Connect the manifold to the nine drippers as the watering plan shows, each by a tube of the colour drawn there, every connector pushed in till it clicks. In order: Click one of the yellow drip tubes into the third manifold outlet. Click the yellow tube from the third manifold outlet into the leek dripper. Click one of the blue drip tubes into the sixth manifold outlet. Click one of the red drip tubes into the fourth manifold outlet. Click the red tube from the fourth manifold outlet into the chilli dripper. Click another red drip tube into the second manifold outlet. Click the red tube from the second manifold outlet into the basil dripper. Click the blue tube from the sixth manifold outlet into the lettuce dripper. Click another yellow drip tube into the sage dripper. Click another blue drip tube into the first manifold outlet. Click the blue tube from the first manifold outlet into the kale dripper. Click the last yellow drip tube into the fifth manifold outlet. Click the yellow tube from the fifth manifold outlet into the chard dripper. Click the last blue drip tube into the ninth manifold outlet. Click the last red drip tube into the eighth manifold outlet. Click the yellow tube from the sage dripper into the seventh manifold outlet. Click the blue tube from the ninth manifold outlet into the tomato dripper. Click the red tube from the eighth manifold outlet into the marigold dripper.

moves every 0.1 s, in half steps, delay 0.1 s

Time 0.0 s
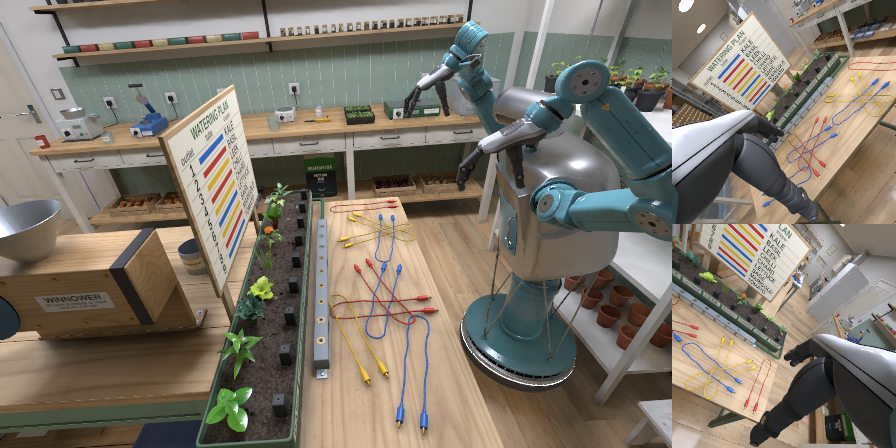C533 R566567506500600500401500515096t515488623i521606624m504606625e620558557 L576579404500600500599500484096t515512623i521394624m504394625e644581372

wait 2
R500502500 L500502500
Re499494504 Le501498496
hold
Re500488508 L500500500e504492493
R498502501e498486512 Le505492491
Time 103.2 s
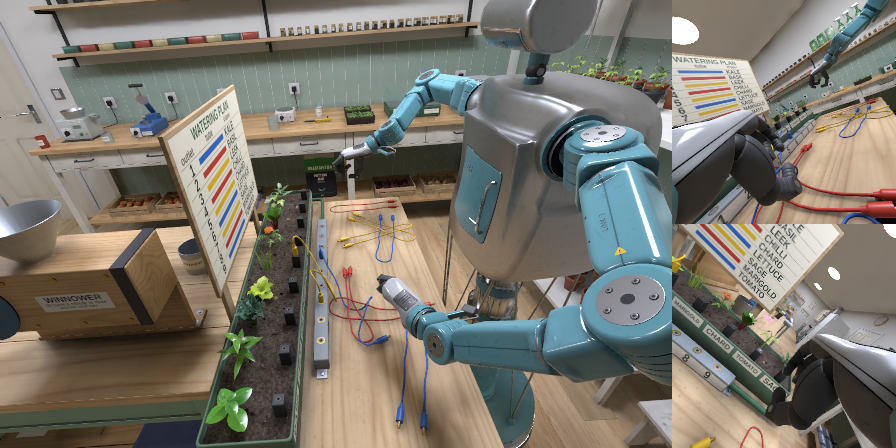C533 R499620512464593499407464497012t517528606i518566608m506544574e583558566 L523642387492577563559555441011t517472606i517434607m506457574e575570303

L508522562486522493500
L508522562486522493500
L506520562488520494500
L506520564488520494500e428490553
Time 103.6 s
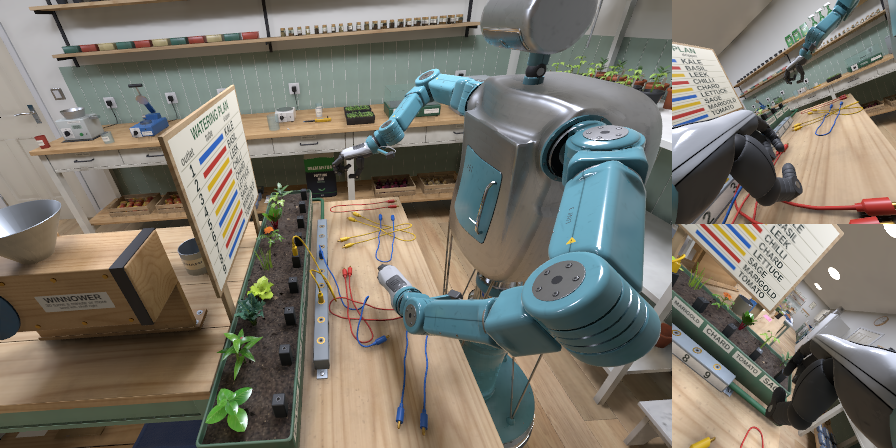C533 R499620512464593499407464497012t517528606i518566608m506544574e583558566 L526647402507584554549544425012t517472606i517434607m506457574e558571312

L504520564488518494500
L502522564488516494500
L502524564490514494500
L500522562494512496500
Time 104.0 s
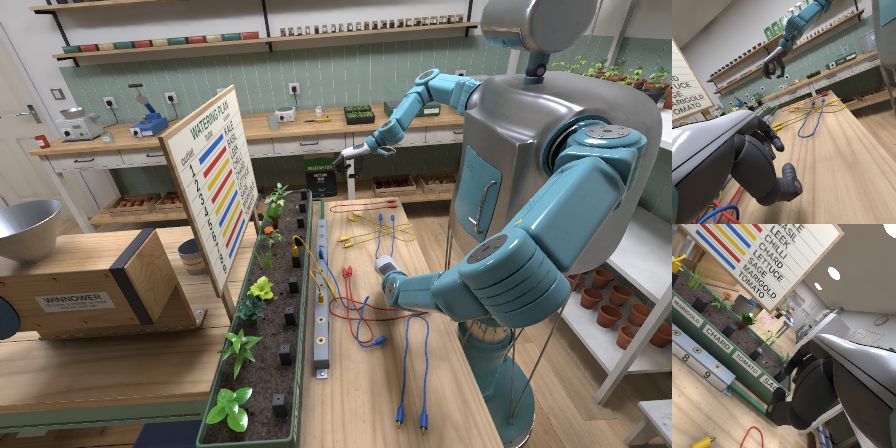C533 R499620512464593499407464497012t517528606i518566608m506544574e583558566 L527651414517587547542536417012t517472606i517434607m506457574e548570322

L498522558
L498520550498502500500
L499516538
L497512526
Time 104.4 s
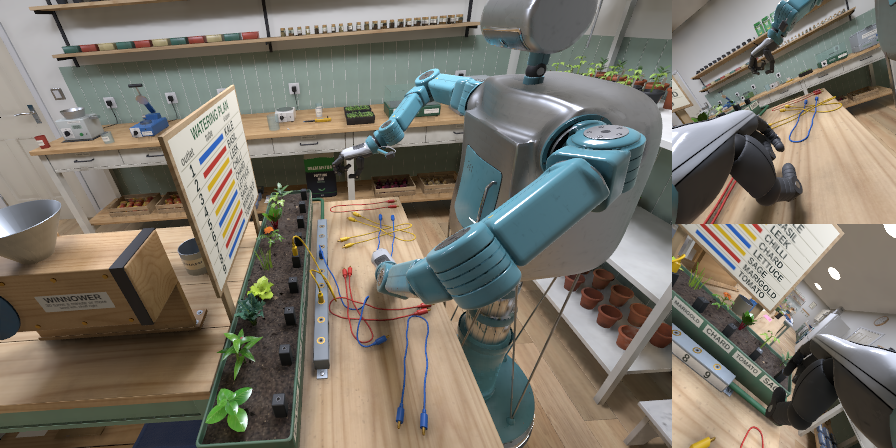C533 R499620512464593499407464497012t517528606i518566608m506544574e583558566 L527656426520588544539534414012t517472606i517434607m506457574e540574333

L497506514
hold
L500500500
hold
L500498500
L500486498
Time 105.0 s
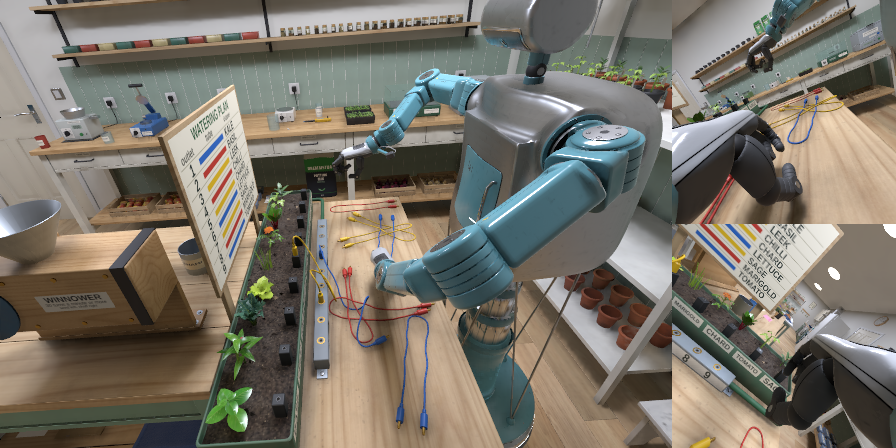C533 R499620512464593499407464497012t517528606i518566608m506544574e583558566 L526657428520588544539534414012t517472606i517434607m506457574e540576336

L498468496
L498448488
L497432480
L493420466
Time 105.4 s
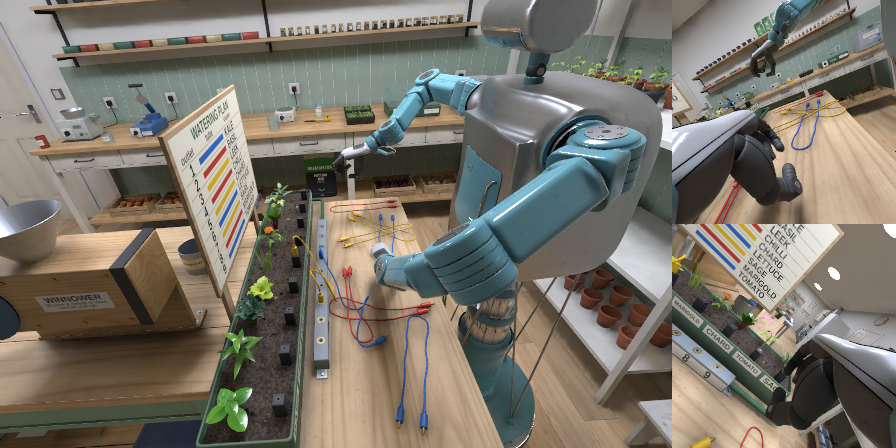C533 R499620512464593499407464497012t517528606i518566608m506544574e583558566 L526651427520588544539534414012t517472606i517434607m506457574e540571333

L492414454
L490416442
L491422434
L491428426e541424464
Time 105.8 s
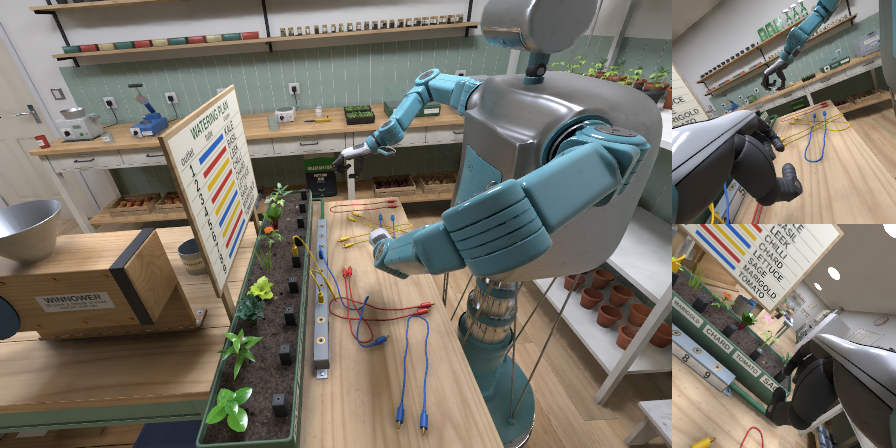C533 R499620512464593499407464497012t517528606i518566608m506544574e583558566 L524633418520588544539534415012t517472606i517434607m506457574e542552327

L491436422e558452448
L495452432500500500500e558478448
L497476462
hold
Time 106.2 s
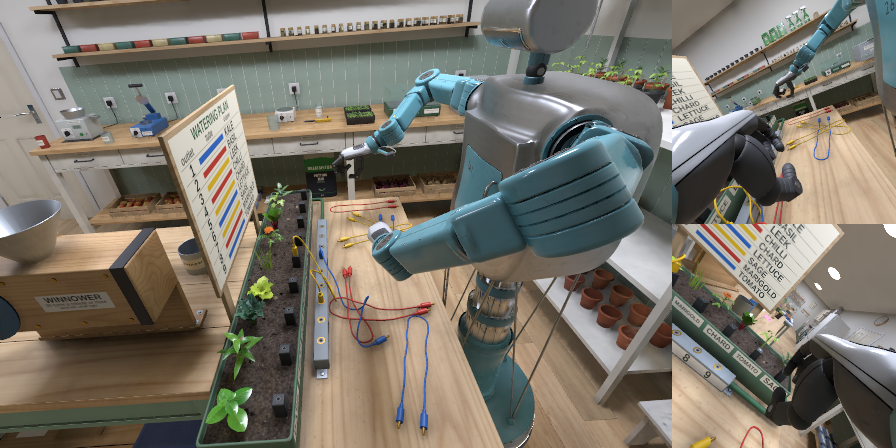C533 R499620512464593499407464497012t517528606i518566608m506544574e583558566 L523620402519588544539534415012t517472606i517434607m506457574e553541317

L498500500
hold
hold
hold
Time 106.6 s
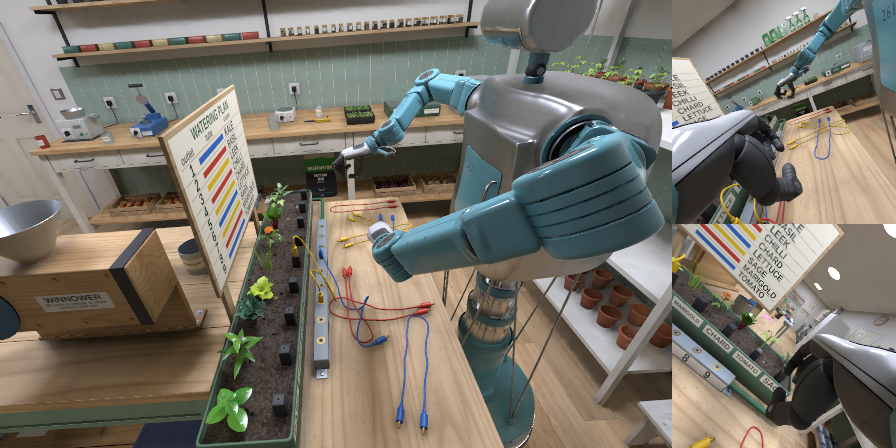C533 R499620512464593499407464497012t517528606i518566608m506544574e583558566 L523619401520588544539534414012t517472606i517434607m506457574e555540316

L500500504502498498500
L500498508504496494500
L501494514506492488500
L501488522511488482500
